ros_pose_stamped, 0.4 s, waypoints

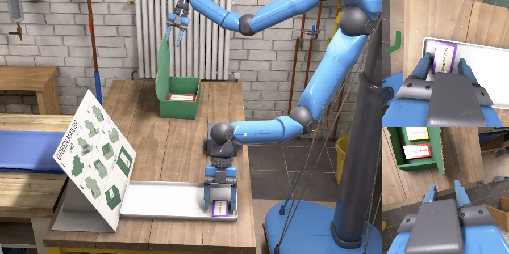R 687 -394 207, 29 43 -85, 96 -13 27, 45. L 530 538 24, 4 44 -90, 99 -11 0, 69. Base. Camera 644 1732 1008, -2 -86 -51, -100 2 0
right_pose: {position: {x: 0.6870, y: -0.3940, z: 0.2068}, orientation: {x: -0.703, y: -0.658, z: -0.265, w: 0.059}}
right_gripper: {position: 0.0448}
left_pose: {position: {x: 0.5303, y: 0.5378, z: 0.0236}, orientation: {x: -0.725, y: -0.650, z: -0.166, w: 0.152}}
left_gripper: {position: 0.0693}
base: {forward: 0.0000, left: 0.0000, turn_left: 0.000}

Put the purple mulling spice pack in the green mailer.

right_pose: {position: {x: 0.6870, y: -0.3940, z: 0.2067}, orientation: {x: -0.703, y: -0.658, z: -0.265, w: 0.059}}
left_pose: {position: {x: 0.5302, y: 0.5378, z: 0.0233}, orientation: {x: -0.726, y: -0.650, z: -0.167, w: 0.152}}
left_gripper: {position: 0.0293}
base: {forward: -0.0001, left: -0.0001, turn_left: 0.000}
